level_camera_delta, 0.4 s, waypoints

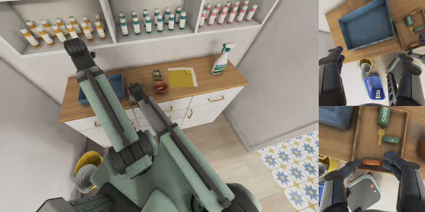R -160 695 511, -15 90 42, 85 -10 51, 53, tips 0 -36 145, 12 34 146, -12 34 146. L -354 478 492, -20 93 31, 97 24 -9, 126, tips 0 75 145, 12 -74 147, -12 -74 147. Camera 747, 0 84 54, 100 0 0

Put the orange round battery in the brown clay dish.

R500522500499501500501t500500500i500500500m500500500 L500500500
